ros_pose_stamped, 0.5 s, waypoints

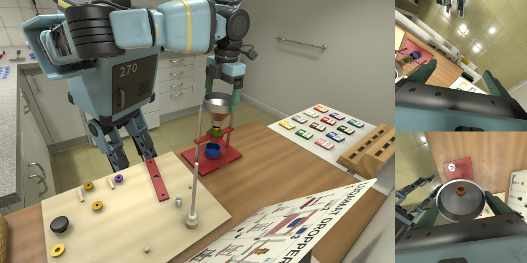R 531 -104 229, 0 0 -100, 91 -42 0, 104. L 390 190 349, 0 0 -100, 0 100 0, 110. Base. Camera 730 -638 488, -37 74 -56, 87 49 6
right_pose: {position: {x: 0.5309, y: -0.1043, z: 0.2292}, orientation: {x: -0.842, y: -0.539, z: 0.000, w: 0.001}}
right_gripper: {position: 0.1036}
left_pose: {position: {x: 0.3896, y: 0.1900, z: 0.3492}, orientation: {x: -0.001, y: 1.000, z: 0.000, w: 0.001}}
left_gripper: {position: 0.1100}
base: {forward: 0.0000, left: 0.0000, turn_left: 0.000}

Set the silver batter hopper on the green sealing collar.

right_pose: {position: {x: 0.5306, y: -0.1040, z: 0.2253}, orientation: {x: -0.842, y: -0.539, z: 0.000, w: 0.001}}
right_gripper: {position: 0.0957}
left_pose: {position: {x: 0.3893, y: 0.1902, z: 0.3494}, orientation: {x: -0.001, y: 1.000, z: 0.000, w: 0.000}}
base: {forward: 0.0000, left: 0.0001, turn_left: 0.000}
